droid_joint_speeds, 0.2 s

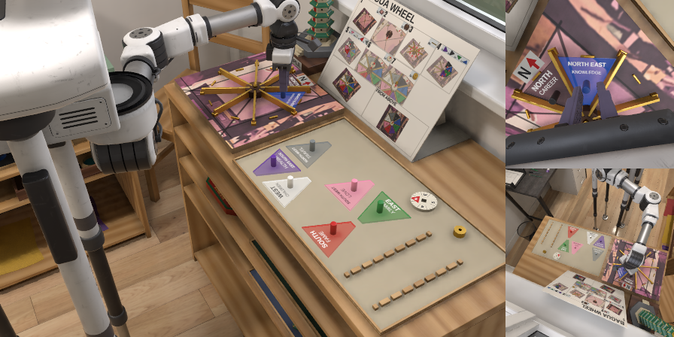R joints -81 86 86 76 94 93 31, 685 416 74, 0 0 -100, -44 -90 1, 24. Torso joints 600. Base. Camera 243 -871 939, 19 74 -65, 96 -29 -4

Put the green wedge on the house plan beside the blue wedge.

[0.00, 0.02, -0.02, 0.56, -0.04, 0.05, -0.68, 0.74, 0.000, 0.000, 0.000, 0.00]
